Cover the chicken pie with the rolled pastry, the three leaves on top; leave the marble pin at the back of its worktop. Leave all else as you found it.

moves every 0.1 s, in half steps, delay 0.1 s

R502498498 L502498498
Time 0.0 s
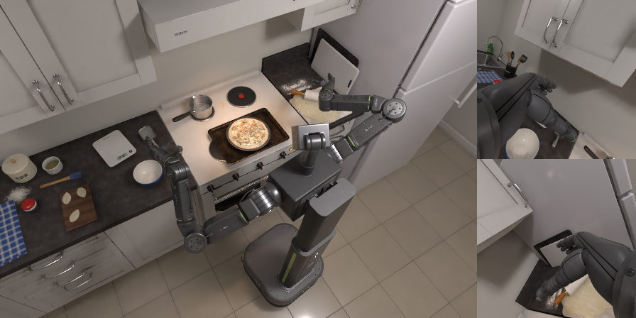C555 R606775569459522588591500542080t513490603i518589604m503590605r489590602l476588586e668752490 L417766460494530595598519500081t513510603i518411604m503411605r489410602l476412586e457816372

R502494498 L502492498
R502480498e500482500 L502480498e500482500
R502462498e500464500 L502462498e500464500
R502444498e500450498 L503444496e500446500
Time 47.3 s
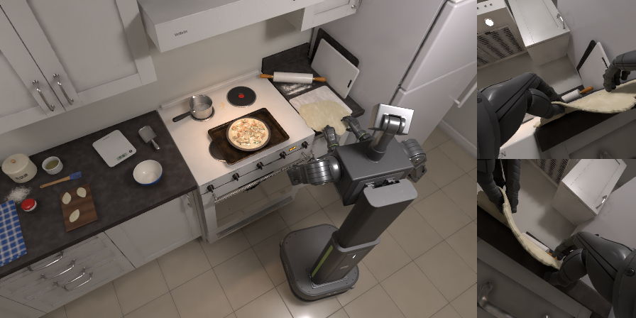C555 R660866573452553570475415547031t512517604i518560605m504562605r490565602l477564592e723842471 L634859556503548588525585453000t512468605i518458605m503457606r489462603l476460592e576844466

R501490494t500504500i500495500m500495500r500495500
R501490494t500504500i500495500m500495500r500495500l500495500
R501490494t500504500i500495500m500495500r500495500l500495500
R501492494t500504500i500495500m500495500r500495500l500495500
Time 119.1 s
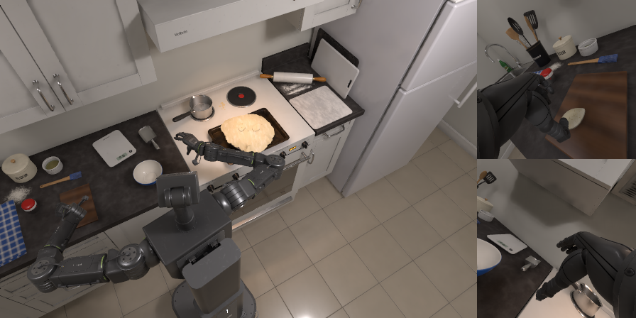C555 R430818494446578532443438555080t513489603i518589604m503589605r489590602l477587586e541806453 L301848418490596525595517473035t512494593i513428594m505464562r492466556l482467550e335786327

L493566509484492473500e500514555
L495562505e502516541
L500552500495498493500e502516529
L500532498
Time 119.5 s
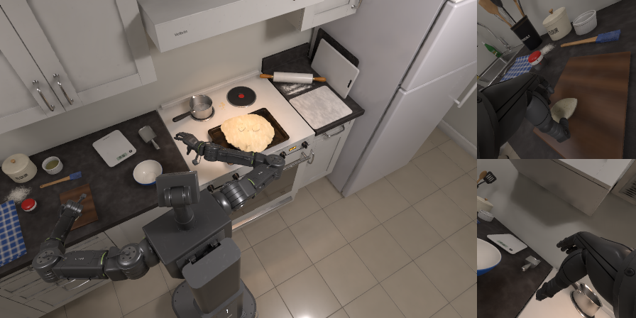C555 R430819494446578532443438555080t513489603i518589604m503589605r489590602l477587586e541806453 L300860420503599515597500476035t512494593i513428594m505464562r492466556l482467550e335789337

hold
L500504498500500500500
hold
hold
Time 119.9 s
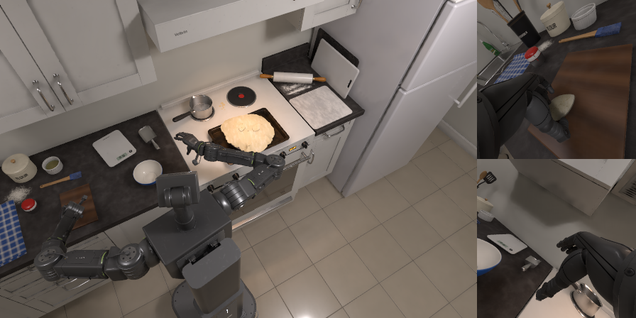C555 R430818494446578532443438555080t513489603i518589604m503589605r489590602l477587586e541806453 L300862420504599515597500476035t512494593i513428594m505464562r492466556l482467550e335790338

hold
L502504498500498500500t501494497i500505497
L502512498500496500500
L502514498500494500500t500494498
L502512498t500495499i500504499
L502508498500496500500t500495500i500505500
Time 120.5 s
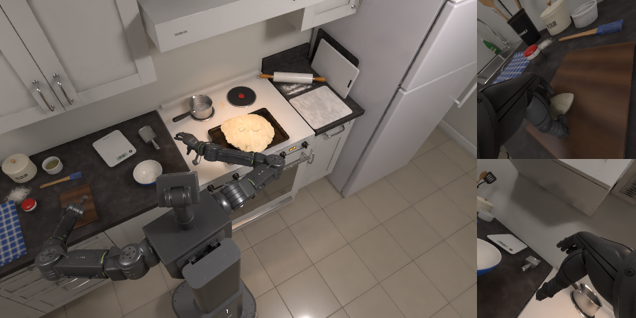C555 R430818494446578532443438555080t513489603i518589604m503589605r489590602l477587586e541806453 L300864420503599515598500479027t513488591i513433591m505464562r492466556l482467550e335791339

Li501505500
Lt500499500i500501500
Li500502499r500500499l500500499
Lt500498499i500504499m500500497r500500497l500500498
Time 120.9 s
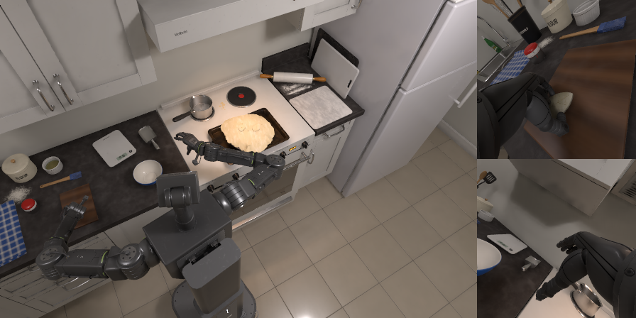C555 R430818494446578532443438555080t513489603i518589604m503589605r489590602l477587586e541806453 L300865420503599515598500480023t513485591i513436591m505464562r492466555l482467550e335791339

hold
L500494498t500496499i500504499l501500498
L500486498m500500497r500500498l501500498
L500476498i500504499r500500498
L503468496m500500497r500500498l500500498
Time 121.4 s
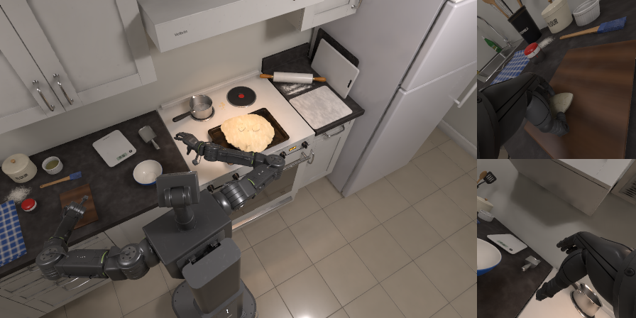C555 R430819494446578532443438555080t513489603i518589604m503589605r489590602l477587586e541806453 L300864420503599515598500480022t513485590i514437591m505463558r492466552l483467547e335791339

L505456495503500505500t500498500i500502500r500499498
L507444493509500511500l500499499
L509434493514500518500
L513428492519500525500t501497500i500503500m500500501r499500500
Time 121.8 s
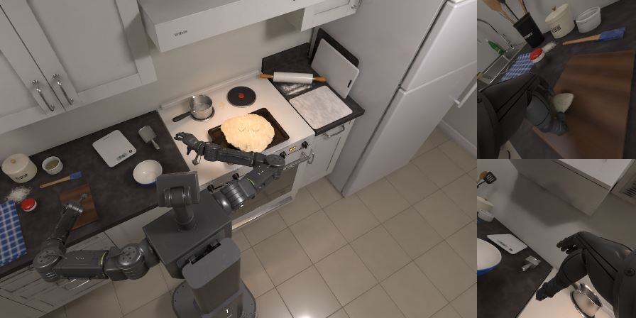C555 R430819494446578532443438555080t513489603i518589604m503589605r489590602l477587586e541806453 L301856419499598518598504480021t513484590i514437591m505464556r492465550l482466545e334788334

L514428490522500529500
L514428490524500532500r500500501
L512430489524500532500t500496499i500504499e503490466
L514434490524500532500i501505499r500499500e503488466
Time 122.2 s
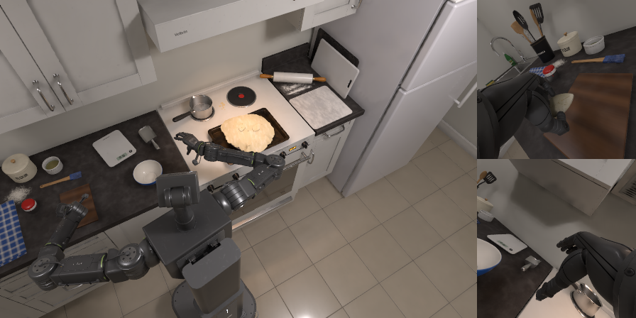C555 R430818494446578532443438555080t513489603i518589604m503589605r489590602l477587586e541806453 L302843418483594530596523482021t514484591i514438592m505464557r492466550l482466545e335786326

L511440491524500532500t500495499m500499499r500499499l500500499
L511448491522500529500m500499498r500499498
L509466495515500520500
L505484497509500511500i500505498
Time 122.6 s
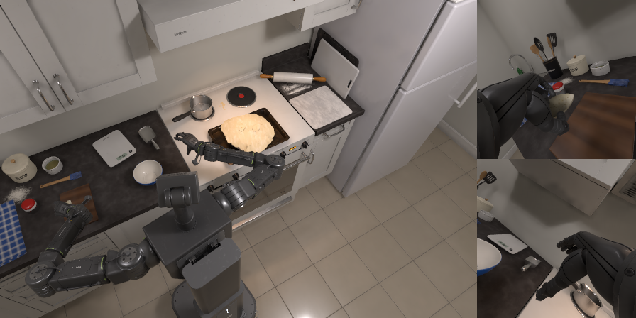C555 R430819494446578532443438555080t513489603i518589604m503589605r489590602l477587586e541806453 L303834417468586541590540486021t514484591i514438592m505463556r492465550l482466545e335785323

Li500504499
Lt500497499i500503499
Lm500500501r500501501l500500501
Lm500501502
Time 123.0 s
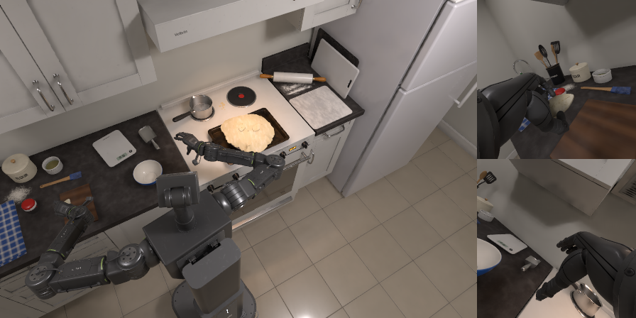C555 R430819494446578532443438555080t513489603i518589604m503589605r489590602l477587586e541806453 L303832417464582544588545487020t513483591i514438592m505463555r492464549l482466545e335786322

B500498498
B500494491
B499487482
B498480472
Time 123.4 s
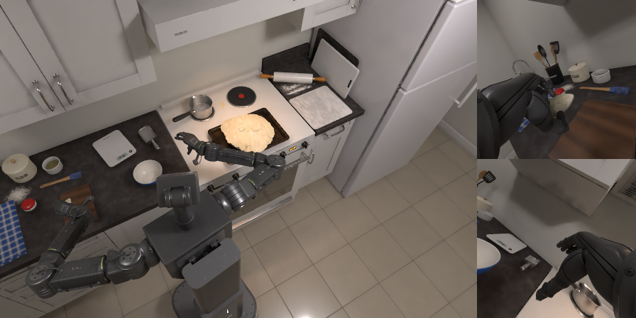C555 R434818495447578533444438555080t513489603i518589604m503589605r489590602l477587586e546806452 L305833421465582545588545486020t513483591i514438592m505463557r492465550l482466545e337786327

L510494503 B497473462
B496467453
B495462446
B494457440
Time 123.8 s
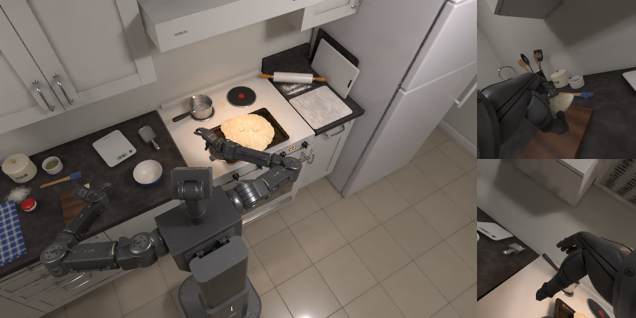C555 R463819504451578539452438562080t513489603i518589604m503589605r489590602l477587586e572806446 L327832446471582549586545475020t513483591i514438592m505464557r492465550l482466545e347786351

B493453434
B493450428
B493447424
B492445422
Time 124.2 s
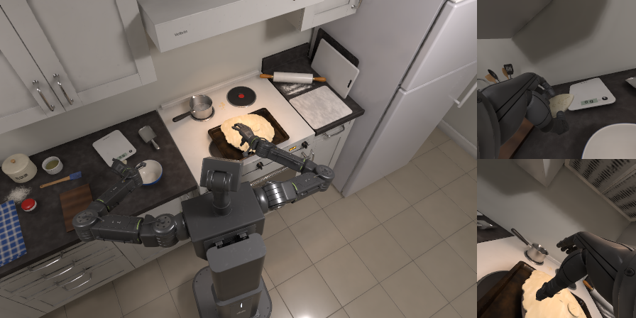C555 R514818510461578549466438571080t513489603i518589604m503589605r489590602l477587586e609806430 L369832482482582554578545457020t513483591i514438592m505464557r492465550l482466545e369786386

B491444421
B492445421
B492446422
B492447425
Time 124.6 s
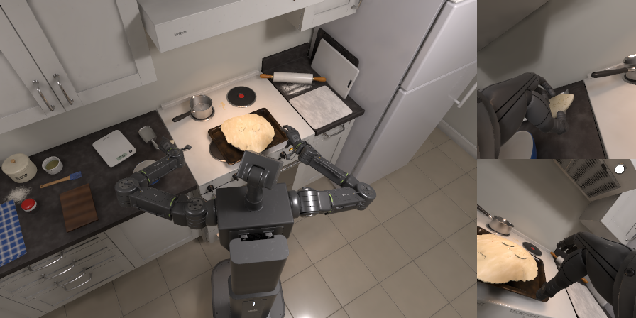C555 R573819504473578557484438577080t513489603i518589604m503589605r489590602l477587586e646806403 L426832512495582556566545440020t513483591i514438592m505464557r492465550l482466545e402786418

B493449429
B494453433
B494457438
B495462446
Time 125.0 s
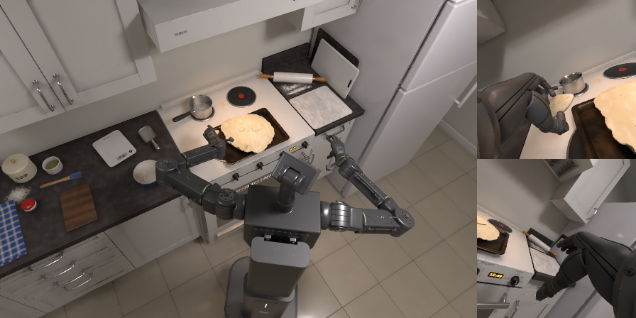C555 R623819486486578561501438579080t513489603i518589604m503589605r489590602l477587586e672806374 L481832526507582556551545427020t513483591i514438592m505464557r492465550l482466545e436786439

B496467454
B497473462
B498479471
B498486480
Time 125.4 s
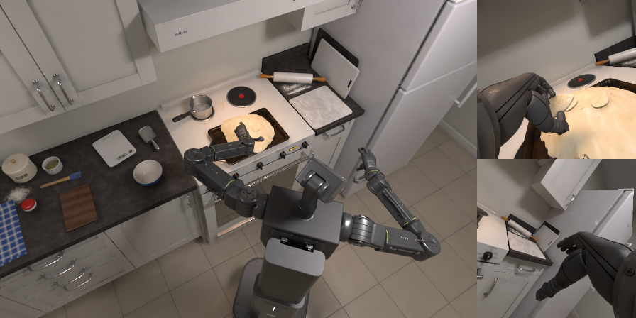C555 R652819470494578563511438578080t513489603i518589604m503589605r489590602l477587586e684806354 L516832528515582555541545421020t513483591i514438592m505464557r492465550l482466545e458786447

B499493490
hold
hold
hold
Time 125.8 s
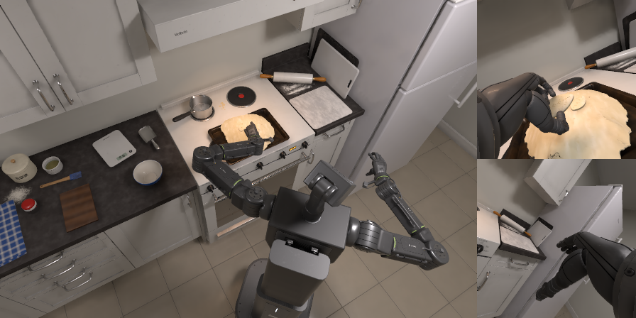C555 R657818466496578563513438577080t513489603i518589604m503589605r489590602l477587586e685807351 L522832528516582554539545420020t513483591i514438592m505464557r492465550l482466545e461786448

hold
hold
hold
hold
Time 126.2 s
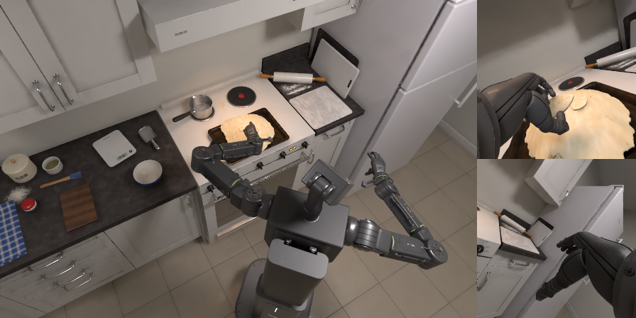C555 R657818466496578563513438577080t513489603i518589604m503589605r489590602l477587586e685806351 L522832528516582554539545420020t513483591i514438592m505464557r492465550l482466545e461786448

hold
L496504501494500499500
L494508503486500500500
L491514507478500501500
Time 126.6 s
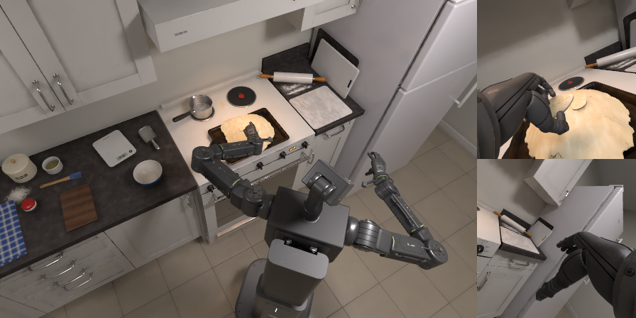C555 R657818466496578563513438578080t513489603i518589604m503589605r489590602l477587586e685806351 L522832528516583554539544419020t513483591i514438592m505464557r492465550l482466545e461786448

L486518510470498500500
L484522514464498499500
L482526516460498498500
L482526516460498500500
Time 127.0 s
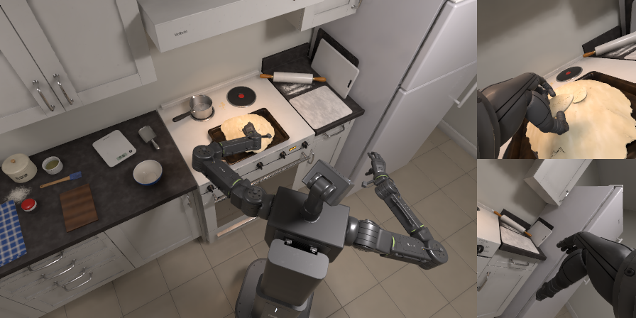C555 R657818466496578563513438577080t513489603i518589604m503589605r489590602l477587586e685806351 L520837530516592537540528413020t513483591i514438592m505464557r492465550l482466545e463784450

L482526516460498500500r500500501
L484528512462500499500t501496499i501505498
L486530510468500500500m500499499r500499500
L491534507478500499500t501495499r500499499l500500499
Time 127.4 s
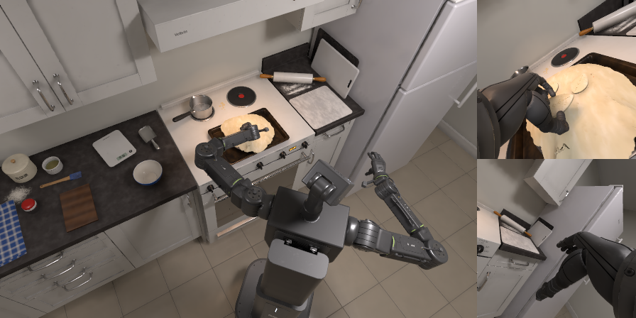C555 R657818466496578563513438577080t513489603i518589604m503589605r489590602l477587586e685806351 L517842532516598514540507409020t514483591i514439592m505463557r492465551l482466545e466784453

L494536503t500495499m500499498r500499498
L498532500t500497500i500504499m500500499
L498526498i500503499r499500500l501500500
Lm500501501l501500501e505500505
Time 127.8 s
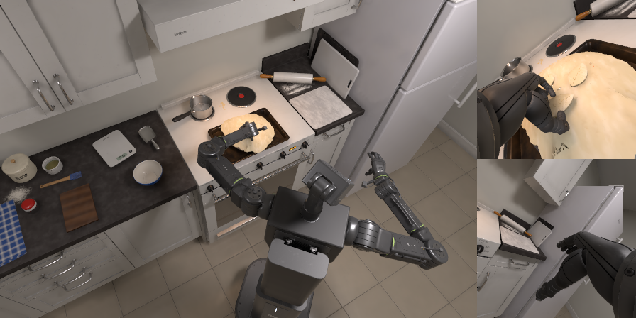C555 R657818466496578563513438577080t513489603i518589604m503589605r489590602l477587586e685806351 L516848533516598507540500409020t514483591i514439591m505463555r492464549l482466545e468785454

L498506498t500497499r500501502
Lm500500502
hold
hold
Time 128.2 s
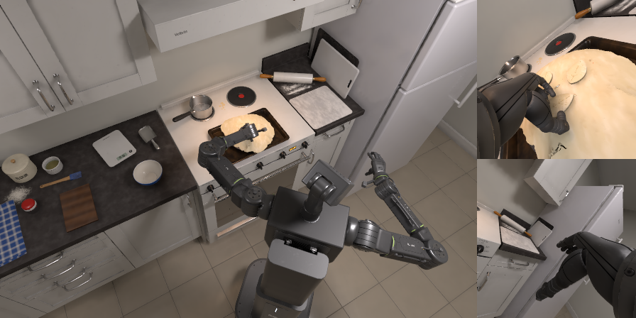C555 R657819466496578563513438578080t513489603i518589604m503589605r489590602l477587586e685807351 L516850533516598507541500409020t514484591i514439591m505463557r492465551l482466546e468785455

L500498498501500496500i500502499
L501498496503500492500t500499500i500501500
L499496496506500489500t500501500i500499500m500500499
L497494495506500487500t500502500
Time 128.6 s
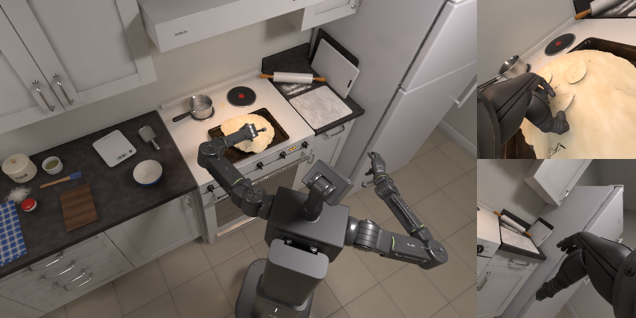C555 R657819466496578563513438577080t513489603i518589604m503589605r489590602l477587586e685807351 L516850533519598508541500409020t514483591i514439591m505463557r492465551l482466546e468785454

L496490497506500487500t500503500i500498500
L498482498506500489500t499505500i499494500m500501502r500500501l500500501
L500470498t499509503i499489504m500501504r500500502l500501502
L500454498503500496500t499512509i499485511m500500505r500500503
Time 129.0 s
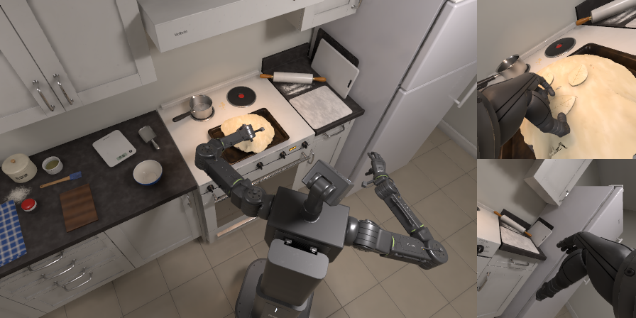C555 R657818466496578563513438578080t513489603i518589604m503589605r489590602l477587586e685807351 L516847533526596511541500409028t513489592i513433592m505464558r492465552l482466546e464785452

L505436493504500499500t500514512i500483513r500500502l500501502
L510424485510498499500t502516509i500487508r500500502l500501502
L524418473522498501500t501513504i500493502m500500501l500500501
L534422460530498502500t499507500i500496499l500500501
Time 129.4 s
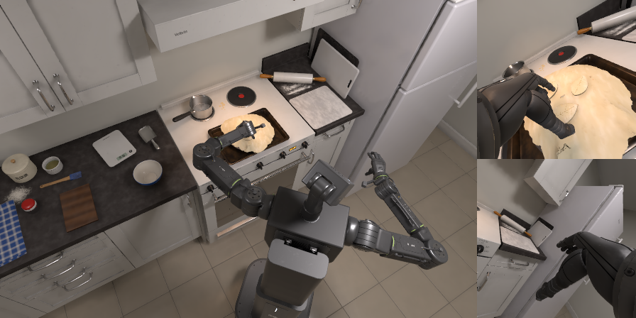C555 R657818466496578563513438577080t513489603i518589604m503589605r489590602l477587586e685807351 L518835531526595517541505409056t514508604i512414605m505463562r492466554l482468549e462782449

L543428450538498505500t498503499r500501501l500500501
L548434446542498504500e493492493
L550438446544498504500
L547444450540498502500
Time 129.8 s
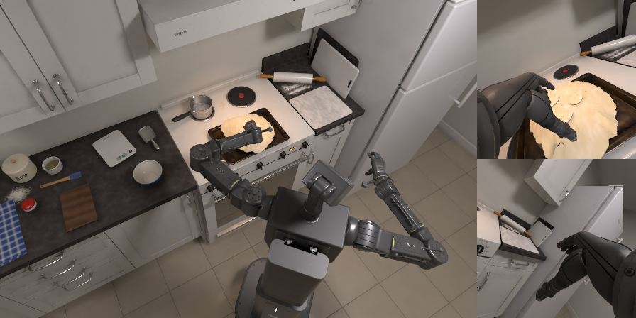C555 R657818466496578563513438577080t513489603i518589604m503589605r489590602l477587586e685806351 L525823524523589540542527414060t512510603i512412604m505463562r492466555l482468550e460781447

L538456457534498503500
L529468468524500501500
L517480480514500500500
hold
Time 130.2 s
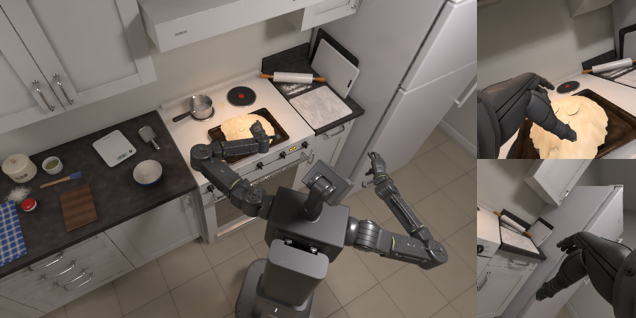C555 R657819466496578563513438577080t513489603i518589604m503589605r489590602l477587586e685806351 L531816518522581554542541419061t512511603i512411604m505463562r492466555l482468550e460781448

L503496496502500500500
hold
L498500498
hold
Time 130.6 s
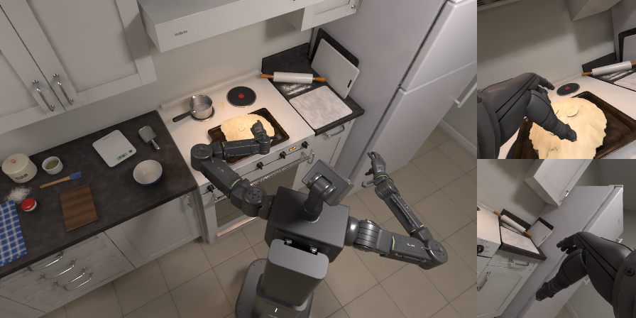C555 R657818466496578563513438577080t513489603i518589604m503589605r489590602l477587586e685806351 L531816518522581554542542420061t512511603i512411604m505463562r492466555l482468550e461781448

hold
hold
hold
hold
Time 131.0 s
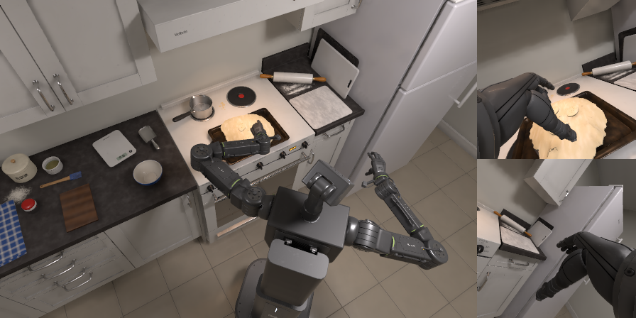C555 R657818466496578563513438577080t513489603i518589604m503589605r489590602l477587586e685806351 L531816518522581554542542420061t512511603i512411604m505463562r492466555l482468550e461781448

hold
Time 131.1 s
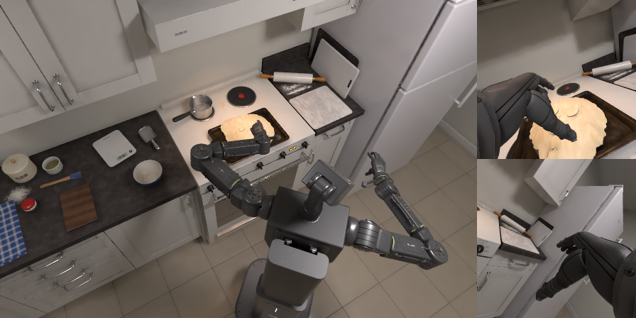C555 R657819466496578563513438577080t513489603i518589604m503589605r489590602l477587586e685806351 L531816518522581554542542420061t512511603i512411604m505463562r492466555l482468550e461781448

hold
hold
hold
hold
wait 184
done
